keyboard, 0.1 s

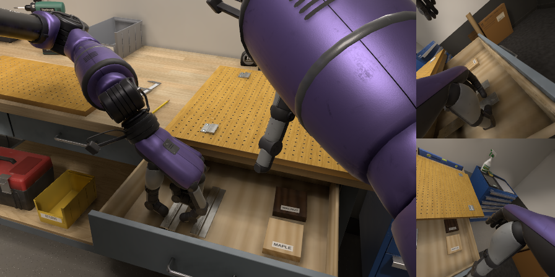R 200 354 557, 0 100 0, 89 0 46, 168, tips 26 -19 216, 37 182 218, 7 183 219, -22 184 213, -49 181 180. L -62 682 712, -2 100 0, -95 -2 30, 14, tips 30 -52 196, 30 -110 198, 11 -76 121, -17 -71 108, -37 -70 98. Camera 1400, 2 52 85, 100 -4 0

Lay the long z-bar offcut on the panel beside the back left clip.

L> a4 s15 x14 middle 0 -1 -3 ring -1 0 -1 little 0 0 -1
